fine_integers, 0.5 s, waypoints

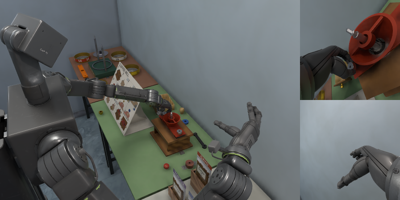R 523 -288 620, 26 96 -6, 89 -21 41, 81, tips 13 -10 103, 18 89 104, 3 90 105, -11 90 102, -24 88 86. L 636 355 137, -2 29 -96, -100 -7 0, 19, tips 10 -24 104, 20 -53 104, 6 -58 104, -9 -36 47, -19 -35 43. Base. Camera 112 -697 1058, 31 76 -57, 91 -41 -5
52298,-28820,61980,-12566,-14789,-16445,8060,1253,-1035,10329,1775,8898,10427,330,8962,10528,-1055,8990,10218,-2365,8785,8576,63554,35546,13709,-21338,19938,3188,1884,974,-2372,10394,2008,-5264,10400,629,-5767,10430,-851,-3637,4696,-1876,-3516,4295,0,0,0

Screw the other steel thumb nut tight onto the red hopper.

52334,-28815,61966,-12564,-14802,-16443,8060,1252,-1034,10330,1776,8898,10428,330,8961,10529,-1056,8989,10218,-2365,8784,8576,63707,35655,13765,-24654,16220,3616,322,1912,-5208,9182,1878,-4589,10213,415,-4367,9931,-856,-3620,4740,-1835,-3502,4351,-1,1,5
